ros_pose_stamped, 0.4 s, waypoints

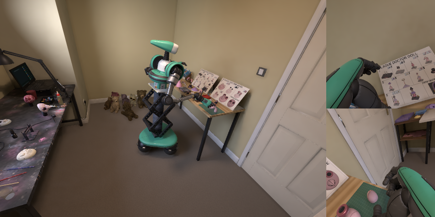R 414 -427 101, 80 14 -59, 17 -99 -1, 30, tips 15 16 107, 16 78 108, 6 43 74, -10 40 66, -21 39 60. L 489 306 316, 63 -23 -74, -77 -9 -63, 96, tips 15 12 123, 21 -106 124, 4 -106 125, -13 -107 122, -28 -104 102. Base. Camera -687 -1365 782, 41 76 -50, 90 -44 6
right_pose: {position: {x: 0.4137, y: -0.4266, z: 0.1007}, orientation: {x: -0.887, y: -0.075, z: -0.454, w: 0.041}}
right_gripper: {position: 0.0295}
right_thumb: {thumb_x: 0.0155, thumb_y: 0.0160, thumb_z: 0.1071}
right_index: {index_x: 0.0161, index_y: 0.0777, index_z: 0.1076}
right_middle: {middle_x: 0.0064, middle_y: 0.0433, middle_z: 0.0744}
right_ring: {ring_x: -0.0098, ring_y: 0.0402, ring_z: 0.0665}
right_little: {little_x: -0.0214, little_y: 0.0390, little_z: 0.0601}
left_pose: {position: {x: 0.4893, y: 0.3060, z: 0.3165}, orientation: {x: -0.662, y: 0.656, z: -0.330, w: 0.151}}
left_gripper: {position: 0.0960}
left_thumb: {thumb_x: 0.0151, thumb_y: 0.0120, thumb_z: 0.1231}
left_index: {index_x: 0.0211, index_y: -0.1057, index_z: 0.1242}
left_middle: {middle_x: 0.0040, middle_y: -0.1062, middle_z: 0.1253}
left_ring: {ring_x: -0.0126, ring_y: -0.1069, ring_z: 0.1215}
left_little: {little_x: -0.0281, little_y: -0.1044, little_z: 0.1022}
base: {forward: 0.0000, left: 0.0000, turn_left: 0.000}

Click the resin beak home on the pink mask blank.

right_pose: {position: {x: 0.4134, y: -0.4273, z: 0.1010}, orientation: {x: -0.886, y: -0.072, z: -0.456, w: 0.042}}
right_gripper: {position: 0.0337}
right_thumb: {thumb_x: 0.0175, thumb_y: 0.0120, thumb_z: 0.1151}
right_index: {index_x: 0.0161, index_y: 0.0847, index_z: 0.1176}
right_middle: {middle_x: 0.0054, middle_y: 0.0443, middle_z: 0.0854}
right_ring: {ring_x: -0.0099, ring_y: 0.0394, ring_z: 0.0660}
right_little: {little_x: -0.0207, little_y: 0.0391, little_z: 0.0597}
left_pose: {position: {x: 0.4895, y: 0.3059, z: 0.3164}, orientation: {x: -0.662, y: 0.656, z: -0.330, w: 0.151}}
left_thumb: {thumb_x: 0.0150, thumb_y: 0.0120, thumb_z: 0.1231}
base: {forward: 0.0002, left: 0.0002, turn_left: 0.000}
